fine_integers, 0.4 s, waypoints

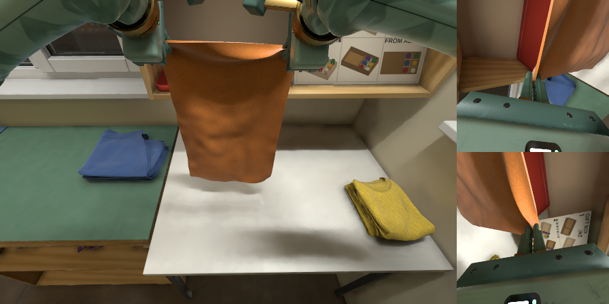R 542 -118 1283, 82 -1 -57, 57 0 82, 4. L 541 122 1294, 82 0 -58, -58 -1 -82, 4. Base. Head 0 46. Camera 132 0 1421, 70 0 -72, 0 -100 0
54206,-11784,128321,16481,16371,8476,419,54130,12154,129361,-16594,16357,-8542,408,0,0,0,-4,8005

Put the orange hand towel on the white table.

63360,-11829,128341,16152,16126,8758,0,63127,12169,129172,-16342,16071,-8760,623,6,-24,0,-4,8000
